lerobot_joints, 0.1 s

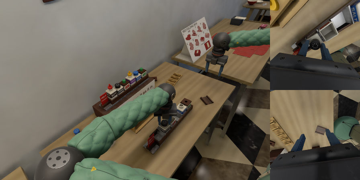R joints 107 68 -102 121 -83 90 -48, 644 -360 182, 0 0 -100, -98 -18 0, 70. L joints 103 43 -107 125 93 -78 41, 606 106 102, 0 0 -100, -64 -77 0, 40. Torso joints 535. Camera 216 522 807, 64 -42 -64, -60 -79 -9
{"right_j1.pos": 106.6, "right_j2.pos": 68.0, "right_j3.pos": -101.5, "right_j4.pos": 120.7, "right_j5.pos": -83.1, "right_j6.pos": 89.9, "right_j7.pos": -48.1, "right_grip.pos": 64, "left_j1.pos": 103.1, "left_j2.pos": 42.8, "left_j3.pos": -106.6, "left_j4.pos": 125.4, "left_j5.pos": 92.9, "left_j6.pos": -78.2, "left_j7.pos": 41.0, "left_grip.pos": 36, "t1.pos": 534.6}

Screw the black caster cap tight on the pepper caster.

{"right_j1.pos": 106.7, "right_j2.pos": 68.0, "right_j3.pos": -101.5, "right_j4.pos": 120.7, "right_j5.pos": -83.1, "right_j6.pos": 90.0, "right_j7.pos": -48.1, "right_grip.pos": 64, "left_j1.pos": 103.4, "left_j2.pos": 42.7, "left_j3.pos": -106.9, "left_j4.pos": 125.3, "left_j5.pos": 93.1, "left_j6.pos": -78.1, "left_j7.pos": 69.0, "left_grip.pos": 36, "t1.pos": 534.4}
